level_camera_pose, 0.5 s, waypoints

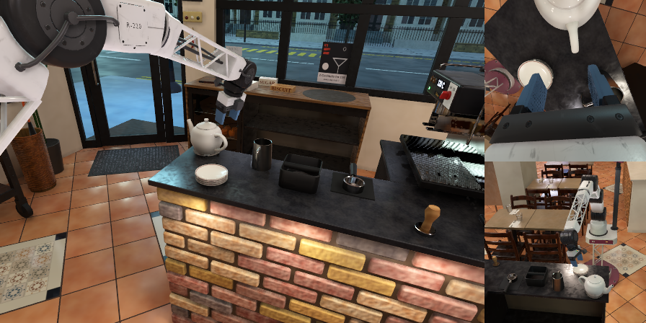R -45 338 1023, -21 96 19, 67 0 75, 65. Camera 543, 2 46 89, 100 -4 0
R489585506479596519567500575065

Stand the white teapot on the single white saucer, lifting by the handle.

R489583505478595520567500574065
